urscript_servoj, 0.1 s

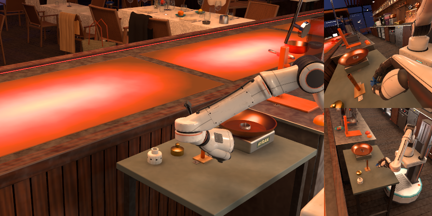R joints -42 34 89 -81 122 158, 558 167 937, 52 -48 -70, -68 -73 0, 16, tips 21 49 176, 34 87 178, 9 85 177, -15 61 79, -31 59 72. Torso joints 440. Base. Camera -265 1470 1673, 59 -72 -36, -76 -65 3
servoj([-0.7306, 0.5945, 1.5605, -1.4084, 2.1216, 2.7634])
rq_move(225)
set_thumb([0.021, 0.049, 0.176])
set_index([0.034, 0.087, 0.178])
set_middle([0.009, 0.085, 0.177])
set_ring([-0.015, 0.061, 0.079])
set_little([-0.031, 0.059, 0.072])
set_torso([0.440])
set_base([0.000, 0.000, 0.0000])

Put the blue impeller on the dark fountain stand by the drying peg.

servoj([-0.7285, 0.6355, 1.5787, -1.3538, 2.0390, 2.8408])
rq_move(253)
set_thumb([0.023, 0.056, 0.174])
set_index([0.033, 0.081, 0.176])
set_middle([0.009, 0.084, 0.176])
set_ring([-0.014, 0.061, 0.080])
set_little([-0.030, 0.059, 0.072])
set_base([0.000, 0.000, 0.0003])
